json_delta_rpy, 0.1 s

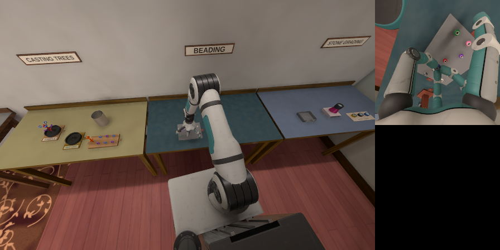R 587 12 865, 0 0 -100, 90 -43 0, 9, tips 0 -12 131, 95 -31 142, 7 10 131, -7 10 132, -95 -31 142. Camera 14 170 1799, 56 -14 -81, -24 -97 0

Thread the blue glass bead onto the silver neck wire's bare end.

{"arm": {"position": {"x": 7.2, "y": -19.6, "z": 11.8}, "grip": 0.00, "index": {"index_x": -1.1, "index_y": 0.3, "index_z": 0.6}, "little": {"little_x": 1.1, "little_y": 0.3, "little_z": 0.6}}}
